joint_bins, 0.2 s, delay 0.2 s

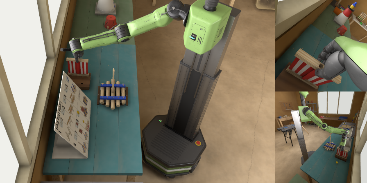R joints 36 45 37 -96 109, 382 -654 170, 0 0 -100, -80 -60 0, 14, tips 15 33 125, 24 62 125, 6 61 126, -10 40 62. Torso joints 856. Base. Camera 1448 450 1482, -60 -35 -72, -58 81 8

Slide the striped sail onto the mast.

128 131 140 115 124 1 128 128 128 128 128 128 128 128 128 128 129 126 128 128 128 128
